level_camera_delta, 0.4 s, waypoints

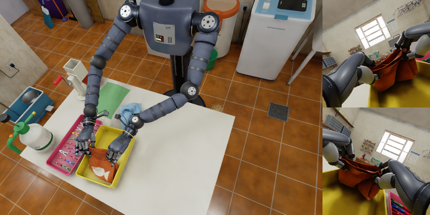R -463 886 316, 14 68 -72, -14 -70 -70, 0, tips 23 55 116, 20 72 125, 4 44 124, -12 53 122, -28 103 103. L -365 885 283, -51 68 -52, 27 71 66, 3, tips 15 -34 125, 22 -51 126, 3 -51 126, -13 -48 122, -28 -88 110. Base. Camera 1879, -10 84 53, 99 12 0

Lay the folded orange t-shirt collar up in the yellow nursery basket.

R508519526505500499500t496509494i500494498m501493496r500500500l500501500 L508520525505500499497t504462482i496523489m502512493r500501500l500500500 B500500500
